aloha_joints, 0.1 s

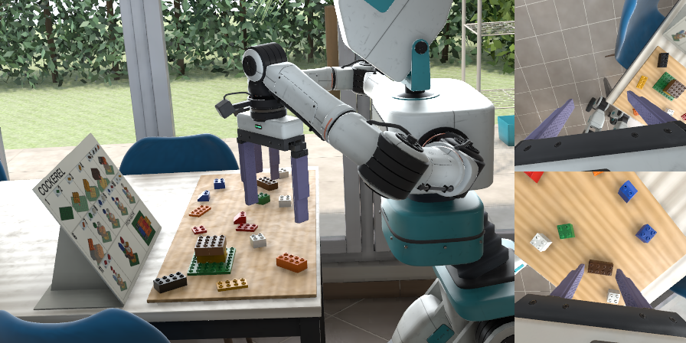R joints 120 84 -116 97 -87 94 -19, 393 -505 55, 0 0 -100, 52 -85 0, 76. L joints 122 59 -86 104 -64 115 -90, 379 295 246, -1 0 -100, 62 -78 -1, 128. Torso joints 227. Base. Camera 387 1606 733, 1 -95 -30, -100 1 -7
[2.127, 1.021, -1.509, 1.822, -1.123, 2.008, -1.563, 1.00, 2.098, 1.472, -2.026, 1.692, -1.513, 1.633, -0.340, 0.59, 0.227, 0.000, 0.000, 0.000]

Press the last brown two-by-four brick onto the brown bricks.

[2.127, 1.020, -1.509, 1.822, -1.123, 2.008, -1.563, 1.00, 2.071, 1.472, -2.036, 1.693, -1.520, 1.597, -0.339, 0.59, 0.227, 0.000, 0.000, 0.000]
